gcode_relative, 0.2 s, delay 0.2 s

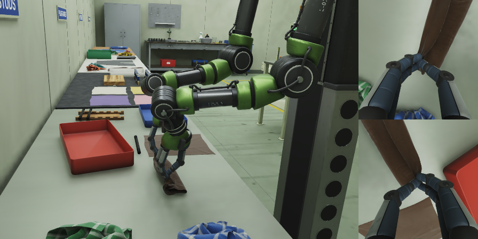R 445 -106 884, 22 12 -97, 95 -26 19, 0, tips 0 -3 146, 12 5 147, -12 4 148. L 447 73 884, 22 -12 -97, -95 -25 -18, 0, tips 0 5 146, 12 -1 147, -12 -4 148. Base. Camera 609 937 1316, -21 -93 -29, -98 21 4

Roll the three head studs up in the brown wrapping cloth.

T1 M100 (thumb) 0.0 1.2 -1.1
T1 M100 (index) 0.0 -1.1 -0.1
T1 M100 (middle) 0.0 -1.1 -1.0
T2 G91 G1 X0.4 Y0.0 Z0.0
